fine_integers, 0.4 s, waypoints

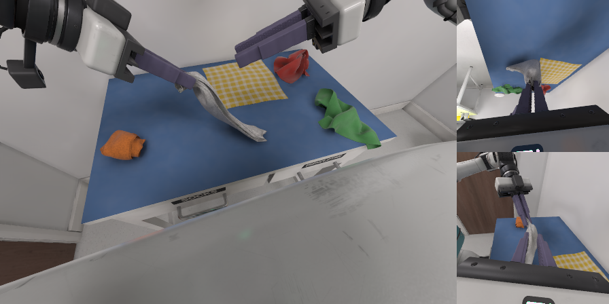R 427 -150 983, 31 84 -45, 94 -34 0, 23. L 441 -34 946, 25 -66 -71, 94 34 1, 7. Base. Head -19 58. Camera 135 -22 1137, 50 -17 -85, -32 -95 0
42688,-15029,98317,-18534,-12913,-11386,2273,44147,-3442,94591,13992,19985,-5691,736,0,0,0,-3272,10137

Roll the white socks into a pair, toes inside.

42681,-15016,98308,-18601,-12964,-11318,5319,44031,-1038,99595,11752,21186,-4760,551,-13,0,0,-3272,10136
